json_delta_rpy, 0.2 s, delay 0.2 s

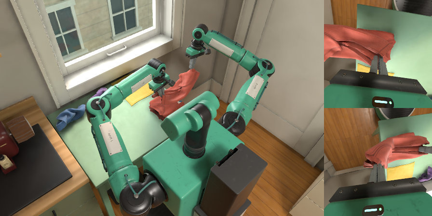R 516 -481 993, 0 18 -98, -1 98 18, 1. L 517 -255 915, 0 -17 -99, 1 99 -17, 4. Base. Camera -249 412 1912, 51 -44 -74, -65 -76 1

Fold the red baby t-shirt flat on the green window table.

{"right": {"position": {"x": -0.1, "y": -0.4, "z": -0.1}, "grip": 0.00}, "left": {"position": {"x": -0.1, "y": -0.3, "z": -0.1}, "grip": 0.00}}
